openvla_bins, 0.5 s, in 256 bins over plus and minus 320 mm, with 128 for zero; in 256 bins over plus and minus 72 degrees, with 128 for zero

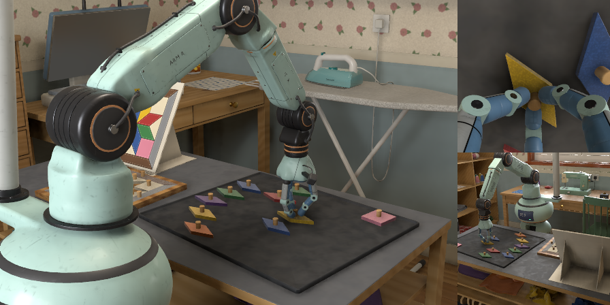R 169 146 1539, 2 95 31, -98 -4 19, 12, tips 0 -13 147, 13 7 147, -12 7 147. Base. Camera 1413, -2 -95 -30

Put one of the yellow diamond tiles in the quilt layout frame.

128 128 128 128 128 128 0 128 131 127 125 126 126 131 126 126 128 128 128
